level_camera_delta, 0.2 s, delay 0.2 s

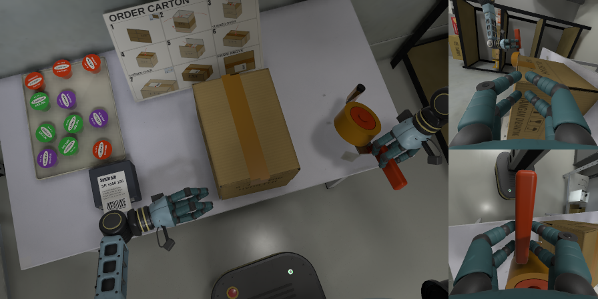R 393 1019 253, -36 87 -33, -87 -44 -22, 15, tips 19 -15 130, 19 16 129, -19 14 130, -19 -17 130. L -48 1038 150, 95 5 32, 0 98 -18, 4, tips 19 10 131, 19 -10 131, -19 -10 131, -19 10 131. Base. Camera 1250, 0 97 26, 100 0 0

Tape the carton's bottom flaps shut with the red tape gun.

R540574557530479477485t500526486i499461472m499465476r500542469 L508516488520505500501t500500500i500501500m500500500r500500500
